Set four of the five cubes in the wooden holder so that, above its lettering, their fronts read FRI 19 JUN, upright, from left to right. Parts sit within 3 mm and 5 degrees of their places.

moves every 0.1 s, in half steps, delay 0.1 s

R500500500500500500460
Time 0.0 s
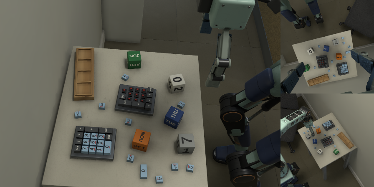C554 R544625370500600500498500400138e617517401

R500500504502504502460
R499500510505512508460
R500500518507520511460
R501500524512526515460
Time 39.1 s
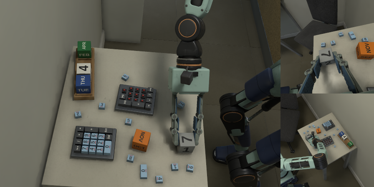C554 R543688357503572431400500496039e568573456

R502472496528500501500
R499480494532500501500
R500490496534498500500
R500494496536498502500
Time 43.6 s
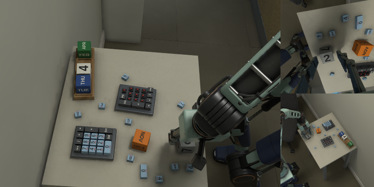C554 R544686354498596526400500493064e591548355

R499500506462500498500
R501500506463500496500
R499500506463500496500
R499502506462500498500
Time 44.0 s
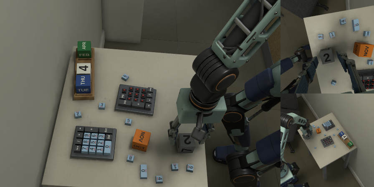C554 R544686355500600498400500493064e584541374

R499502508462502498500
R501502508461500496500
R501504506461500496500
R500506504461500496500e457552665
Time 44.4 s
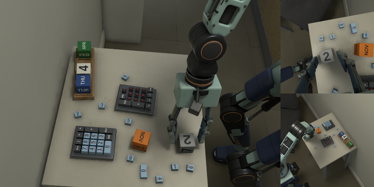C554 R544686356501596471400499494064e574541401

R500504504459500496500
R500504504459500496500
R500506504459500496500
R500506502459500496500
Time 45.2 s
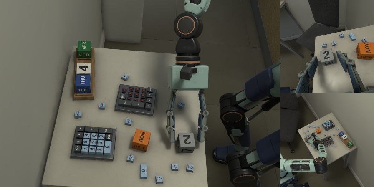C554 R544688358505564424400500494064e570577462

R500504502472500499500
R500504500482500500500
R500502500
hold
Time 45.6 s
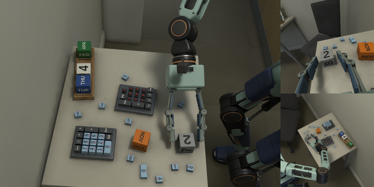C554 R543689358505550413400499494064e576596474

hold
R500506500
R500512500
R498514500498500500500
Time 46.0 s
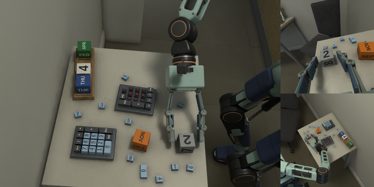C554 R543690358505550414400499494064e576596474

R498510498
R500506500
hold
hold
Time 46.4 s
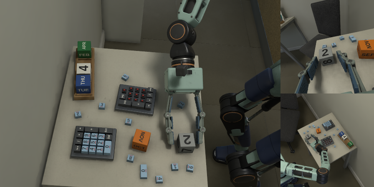C554 R543692358505549413400499494064e576599474

R500500500500500500466
hold
hold
hold
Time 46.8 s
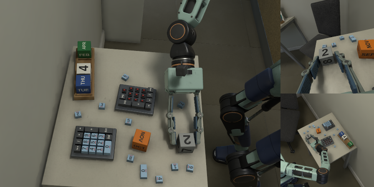C554 R543692358505549413400499494045e576599474

hold
hold
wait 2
R493482507506500499500
R483462514510500501500
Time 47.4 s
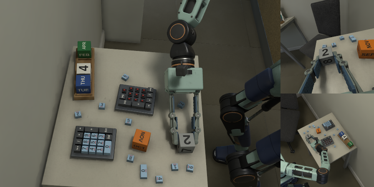C554 R543692358505549413400499494039e576599474

R469444525518500500500
R456436537524500501500
R446432544530498503500
R443438546532498503500
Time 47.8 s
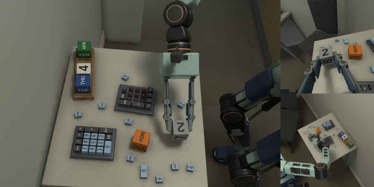C554 R537681364504560420400499494039e575578468

R439452549534500502500
R439468549536500502500
R437482551536500502500e492444422
R437492551536500502500e486464427
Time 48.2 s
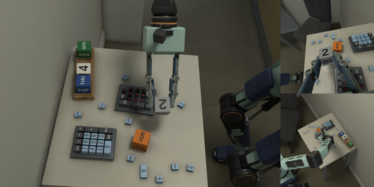C554 R524670375504579439400499493039e576554451

R437496553536500502500e484474427
R437496551538500502500e482482427
R437498551539500504500e478490428
R437500551539500504500e477500432
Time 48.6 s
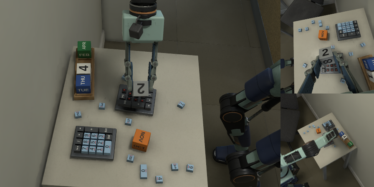C554 R510668386503593462400500493039e572548435

R437500551539500504500e475508436
R437500551538498502500e473516438
R437500551538498502500
R439502551537500504500
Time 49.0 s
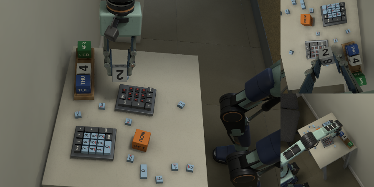C554 R496668397501599490400500492039e567550422

R439502551539500504500
R439504551539500504500
R439510551539498504500
R441516549536498502500
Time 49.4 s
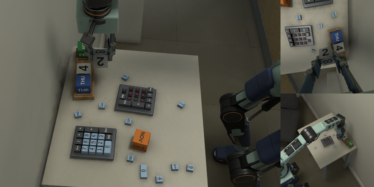C554 R482667408499598517400500493039e560558410

R450522541530500503500
R463526530523498504500
R482516518514498503500
R495508507
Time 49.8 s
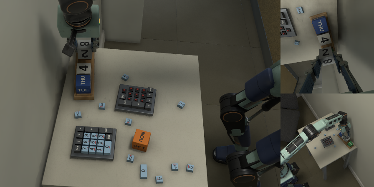C554 R471671417497592538400500492039e553572401

hold
hold
hold
R500510500
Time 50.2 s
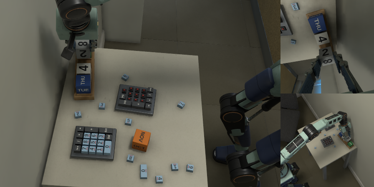C554 R470672417497591541400500492039e553574400

R500520500
R498530500
R498536498498500500500
R500536498
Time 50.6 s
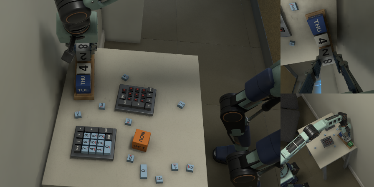C554 R470675417497591541400500492039e552576400

R502532498
R502524498
R500516500
R498508504502500500500
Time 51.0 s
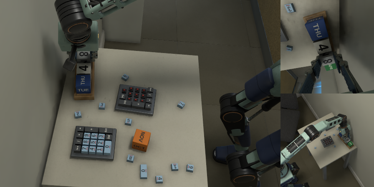C554 R470682417497592540400500492039e551580400

R499504506504500500500
R500504500510500501500
R501506494518500502500
R499506494
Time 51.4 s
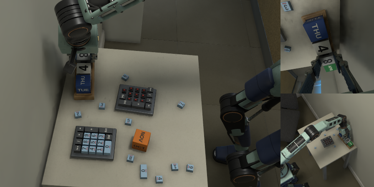C554 R470684417497590543400500492039e551582398

hold
R500502500500500500500
hold
R500502500500500500525
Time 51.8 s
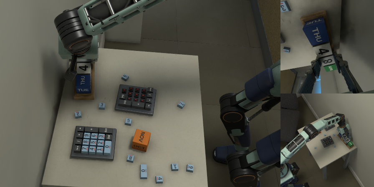C554 R470684417496587549400500492039e551584395

hold
hold
hold
R500496500
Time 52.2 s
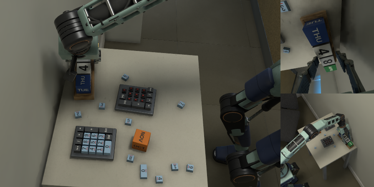C554 R470685417496587549400500492064e551584395

R500484500
R504468498498502500500
R511452493496506500500
R521440488492508501500e514444517
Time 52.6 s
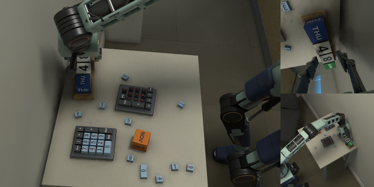C554 R470681417496587548400500492064e551582395

R534434480484514500500e525428524
R546432475480520500500e533420523
R553430468478522502500e537416524
R557434468476524501500
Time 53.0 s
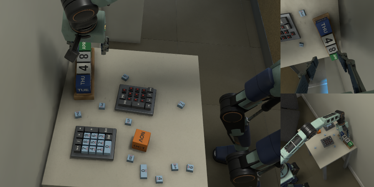C554 R477667412499592539400498502064e556566399

R555442468476524501500
R551452468476524501500
R543468473480520500500
R532482482486514499500
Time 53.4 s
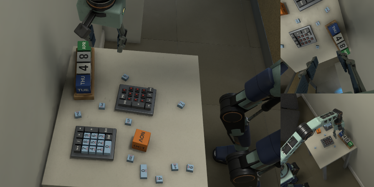C554 R489654405502597522402498520064e566549404

R519494490492508499500
hold
hold
hold
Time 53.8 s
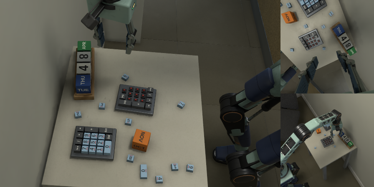C554 R494652403503599516404499527064e570545406

hold
hold
hold
hold
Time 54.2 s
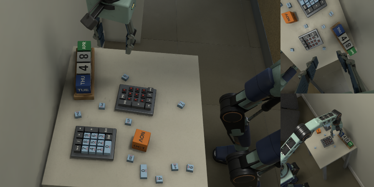C554 R494652403504599515404500527064e569545406

hold
hold
hold
hold
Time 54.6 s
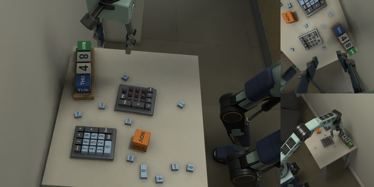C554 R494652403504599515404500527064e569545406

done
